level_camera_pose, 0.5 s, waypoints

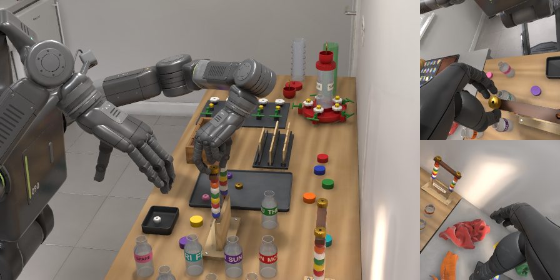R -149 482 823, 0 100 0, 98 0 -20, 96, tips 15 -12 123, 21 106 124, 4 106 125, -13 107 122, -28 104 102. L -26 666 1174, 0 100 0, 90 0 43, 25, tips 15 -26 124, 24 -66 126, 6 -67 125, -10 -42 58, -22 -41 52. Base. Camera 914, -2 46 89, 100 5 0
R463621456500600500598500480096t500500500i500500500m500500500r500500500l500500500 L494667544500600500590500543025t500500500i500500500m500500500r500500500l500500500 B500500500

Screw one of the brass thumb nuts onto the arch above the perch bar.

R463620456500600500598500480096 L494666543500600500566500575029t500502500i500497500m500498500r500502507l500501506
